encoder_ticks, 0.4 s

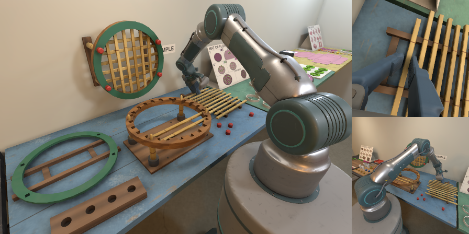R joints 11 59 71 -40 46 -83, 721 -251 29, 8 -49 -87, -98 -18 1, 18. Torso joints 160. Base. Camera -91 427 516, 71 -45 -54, -53 -85 0
2173,2721,2859,1589,2571,1099,18,160,0,0,2048

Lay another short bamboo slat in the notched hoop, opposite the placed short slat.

2172,2725,2859,1582,2568,1106,18,160,0,0,2048
